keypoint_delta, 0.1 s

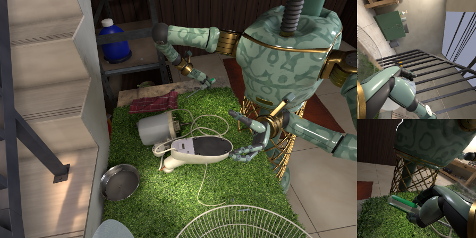R 74 632 854, 36 90 25, 69 -8 -71, 16, tips 14 24 103, 19 54 105, 4 52 104. L 88 366 313, -86 -50 -6, 6 -22 97, 81, tips 13 11 103, 18 -89 104, 3 -90 105. Camera 740, -7 71 71, 100 10 0

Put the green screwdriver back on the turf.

R513529520492499502478502530t502516494i499486495m499495498 L500500500500500500500500500t500500500i500500500m500500499
